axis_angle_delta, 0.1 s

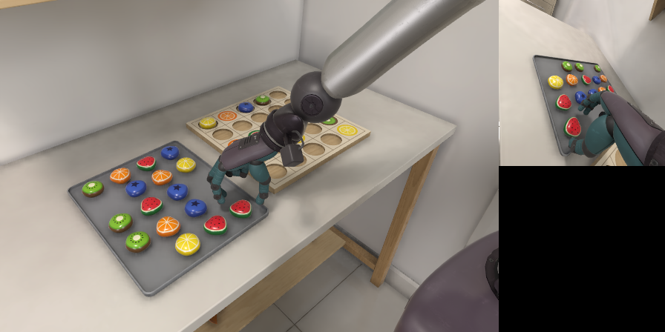R 469 182 797, 0 1 -100, 64 76 1, 56, tips 15 12 124, 24 82 125, 6 82 126, -10 40 66, -21 39 59. Camera 53 424 1256, 66 -41 -62, -53 -85 0

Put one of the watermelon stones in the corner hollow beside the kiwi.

position: 0.0 0.0 -1.0; gripper: 5.6; thumb: 0.0 0.0 0.0; index: 0.0 0.1 0.0; middle: 0.0 0.1 0.0; ring: 0.0 -0.1 0.0; little: 0.0 0.0 0.0
